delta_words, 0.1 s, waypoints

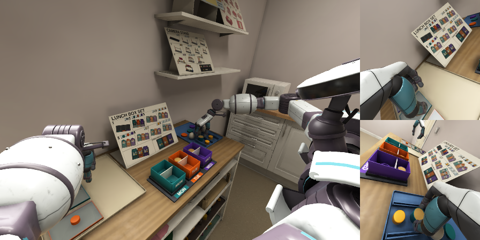R 199 580 1040, 2 100 0, -94 2 -34, 20, tips 22 31 153, 22 88 155, 9 54 85. L -328 472 495, 0 100 0, 41 0 -91, 43, tips 22 -26 153, 34 -90 155, 9 -90 154. Base. Camera 628, 3 41 91, 100 -7 0

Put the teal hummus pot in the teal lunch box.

R left 1 up 13 tipaway 0 close 15t501507499i501493499m500500495 L right 0 tipaway 0 open 1t499501500i500500499 B500500500
